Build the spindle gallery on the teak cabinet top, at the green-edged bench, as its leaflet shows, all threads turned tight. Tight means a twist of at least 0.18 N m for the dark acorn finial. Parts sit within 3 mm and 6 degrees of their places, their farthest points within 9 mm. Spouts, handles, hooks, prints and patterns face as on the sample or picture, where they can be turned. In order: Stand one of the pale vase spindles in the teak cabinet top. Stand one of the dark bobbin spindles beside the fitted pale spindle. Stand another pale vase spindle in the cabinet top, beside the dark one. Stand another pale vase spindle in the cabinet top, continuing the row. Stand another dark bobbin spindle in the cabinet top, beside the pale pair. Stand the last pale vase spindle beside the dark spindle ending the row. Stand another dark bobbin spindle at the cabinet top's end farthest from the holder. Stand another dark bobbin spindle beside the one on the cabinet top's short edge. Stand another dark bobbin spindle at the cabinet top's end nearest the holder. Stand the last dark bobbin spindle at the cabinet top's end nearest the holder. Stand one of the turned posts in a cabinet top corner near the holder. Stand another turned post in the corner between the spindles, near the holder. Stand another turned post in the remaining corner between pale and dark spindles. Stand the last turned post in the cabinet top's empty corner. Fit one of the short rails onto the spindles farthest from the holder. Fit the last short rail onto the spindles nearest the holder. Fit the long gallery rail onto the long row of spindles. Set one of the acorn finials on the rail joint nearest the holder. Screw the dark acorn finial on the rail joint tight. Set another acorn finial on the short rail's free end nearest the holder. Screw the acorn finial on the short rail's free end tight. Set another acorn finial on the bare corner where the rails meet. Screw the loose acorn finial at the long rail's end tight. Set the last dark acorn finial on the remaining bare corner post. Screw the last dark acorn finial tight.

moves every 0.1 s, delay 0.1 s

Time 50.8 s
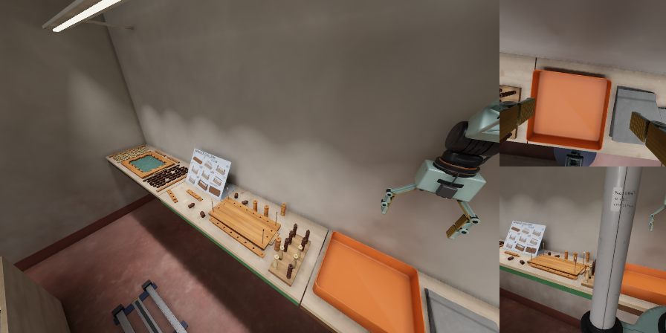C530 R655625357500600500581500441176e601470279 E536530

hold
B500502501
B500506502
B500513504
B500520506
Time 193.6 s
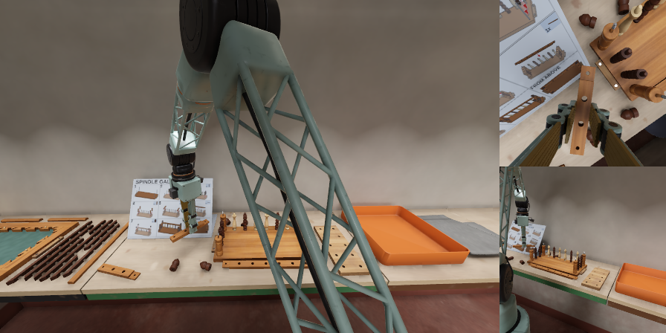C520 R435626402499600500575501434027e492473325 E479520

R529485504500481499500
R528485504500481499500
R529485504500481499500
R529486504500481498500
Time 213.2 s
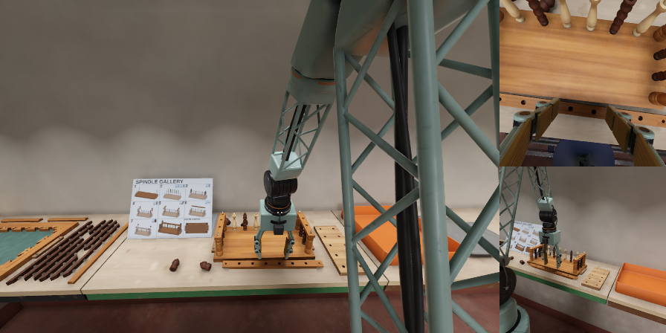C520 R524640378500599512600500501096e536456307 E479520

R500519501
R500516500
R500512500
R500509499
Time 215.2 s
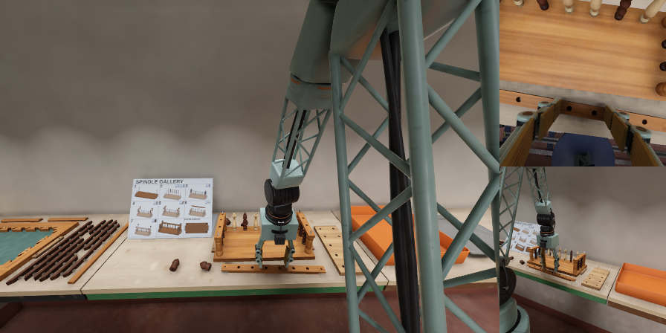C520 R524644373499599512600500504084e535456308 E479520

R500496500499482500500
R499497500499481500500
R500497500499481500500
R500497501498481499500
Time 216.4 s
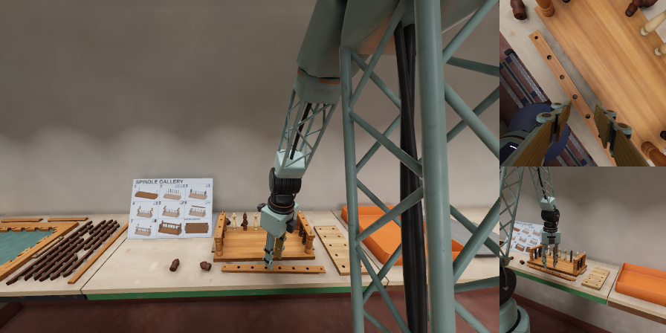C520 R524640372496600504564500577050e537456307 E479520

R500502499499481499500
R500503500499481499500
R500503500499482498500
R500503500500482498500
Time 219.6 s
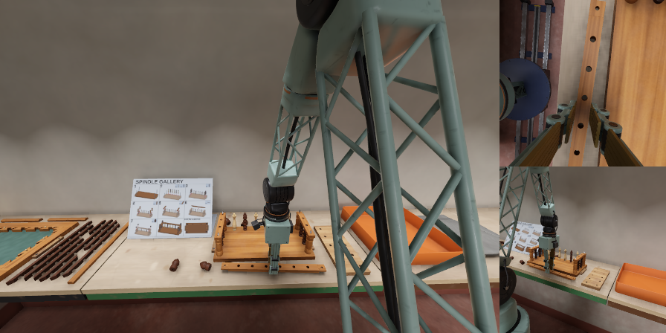C520 R524648372500600500502500600027e534460317 E479520

R500452505
R499448510499499500500
R497449516
R496452524499499500500
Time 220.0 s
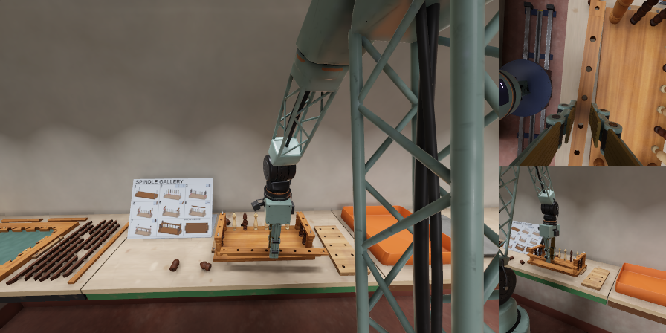C520 R523627375500600500501500600027e537454300 E479520

R495459533
R494468542500499500500
R492481549
R491491554501499500500
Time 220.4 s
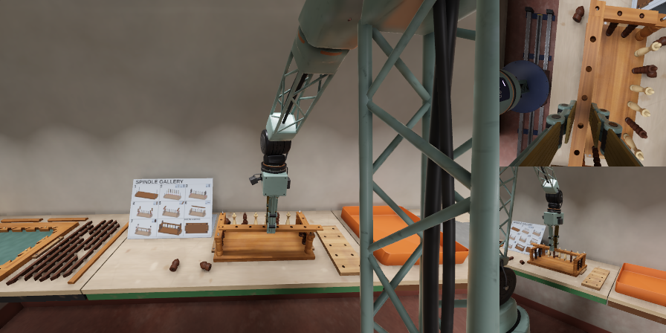C520 R521611389500600499500501600027e538453297 E479520

R491499556
R492502556501499500500
R492505554
R492509551502499501500
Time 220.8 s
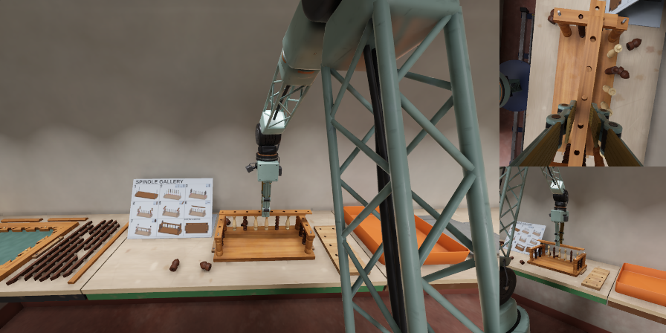C520 R518610409500600498499502600027e535459315 E479520

R493512540503499501500
R496515525
R498513512
hold
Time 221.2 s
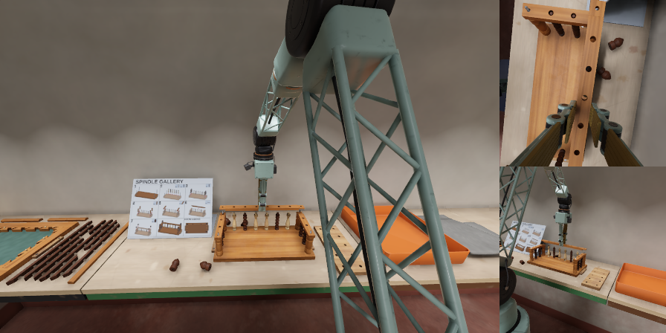C520 R515615426500600498498502600027e532466329 E479520

hold
hold
hold
R499505501500499499500
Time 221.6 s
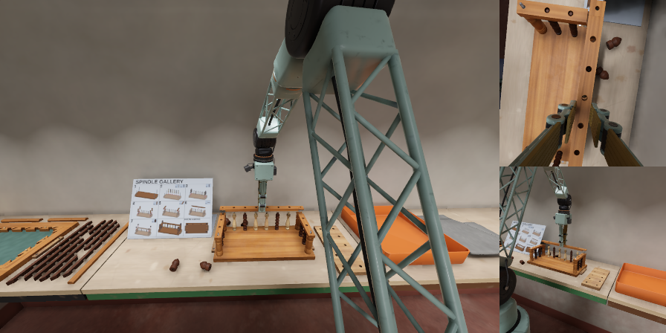C520 R515616427499600500498500600027e532466330 E479520

R499510501
R499512500
R500509499
R500507500
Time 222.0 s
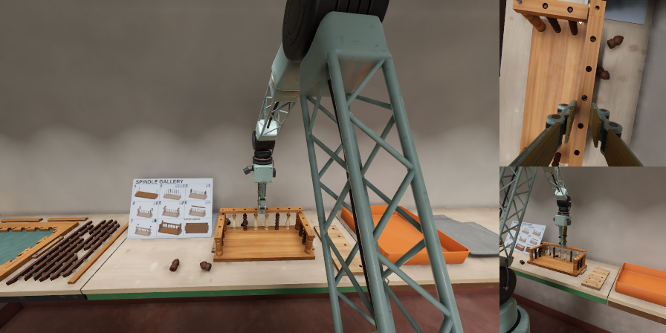C520 R515619427500600500497500600027e531467332 E479520

hold
hold
R500497500500500500500
R500493500
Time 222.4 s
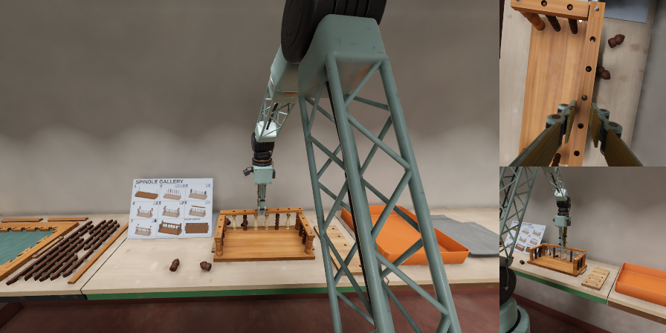C520 R515620427501600500497500600027e531467332 E479520

R500489500
R500488500
hold
hold
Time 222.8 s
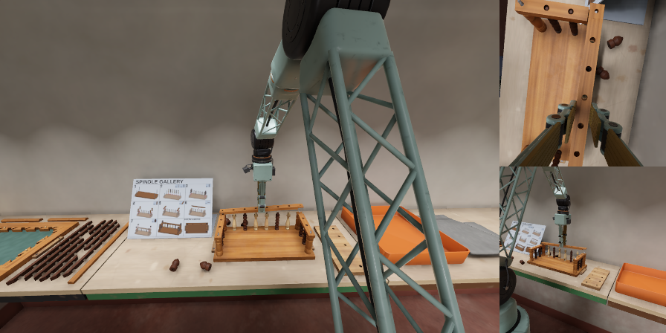C520 R515616427501600500497500600027e531466330 E479520

hold
R500499500
hold
hold
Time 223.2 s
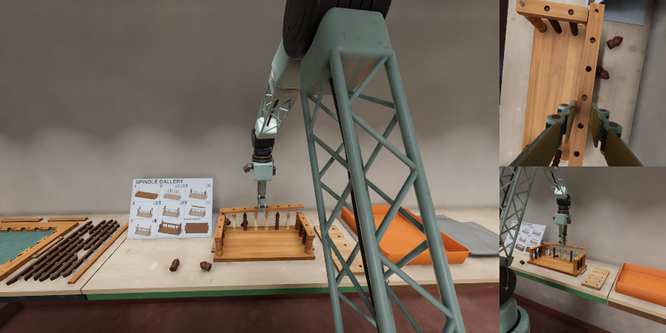C520 R515616427501600500497500600027e532466330 E479520

R500502500500500502500
R501504500500500504500
R501506500500500505500
R501506500500500504500
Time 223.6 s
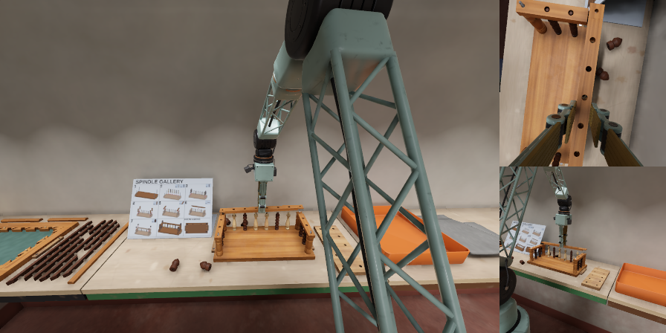C520 R515618427498600500497500600027e532466330 E479520

R500507500
R500507500
hold
hold
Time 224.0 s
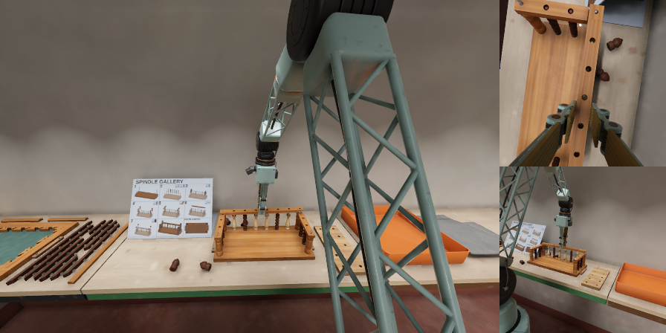C520 R515620427496600500497500600027e533467332 E479520

hold
R500496500
R500492500
R500489500
R500489500
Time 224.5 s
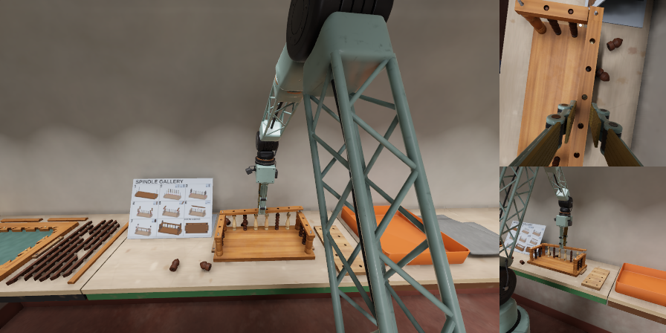C520 R515619427496600500497500600027e533466331 E479520

hold
hold
R500500500
hold
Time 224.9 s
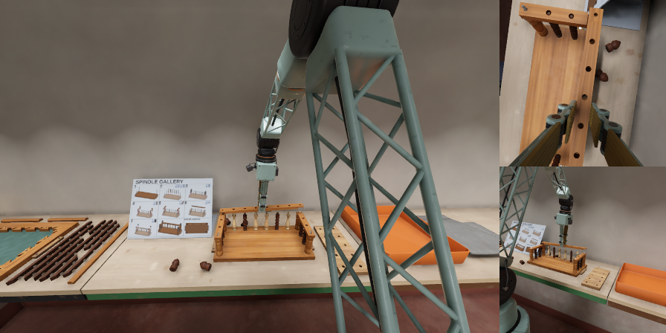C520 R515616427495600500497500600027e534466330 E479520

hold
hold
R500502500500500502500
R500504500500500504500
R500507500499500505500
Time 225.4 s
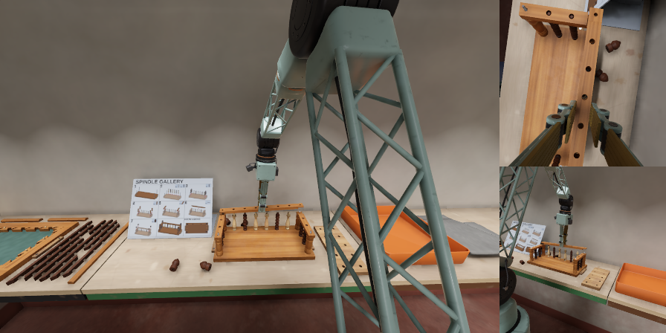C520 R515616427494600500497500600027e534466330 E479520

R499507500499500504500
R500508500
R500507500
hold
